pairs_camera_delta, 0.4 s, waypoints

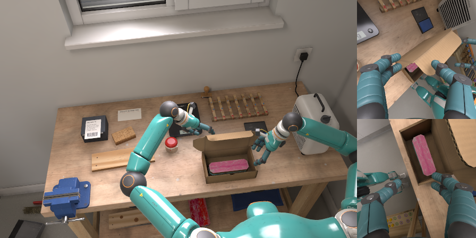R 326 151 1336, -39 60 70, 18 -69 70, 63, tips 0 -41 146, 12 39 146, -12 39 147. L 111 53 1366, 62 37 69, 73 6 -69, 62, tips 0 40 145, 12 -40 147, -12 -39 146. Base. Camera 2194, -4 -64 -77

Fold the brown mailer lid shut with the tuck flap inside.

R: position x=+18 y=-86 z=+5 rotation rx=-12.6 ry=+6.7 rz=+21.9 grip=+1 thumb thumb_x=+0 thumb_y=+0 thumb_z=+0 index index_x=+0 index_y=+0 index_z=+0 middle middle_x=+0 middle_y=+0 middle_z=+0 | L: position x=+0 y=-3 z=+3 rotation rx=+0.8 ry=+3.9 rz=+3.7 grip=+1 thumb thumb_x=+0 thumb_y=+0 thumb_z=+0 index index_x=+0 index_y=+0 index_z=-1 middle middle_x=+0 middle_y=-1 middle_z=+0 | base forward=+0 left=+0 turn_left=+0.0
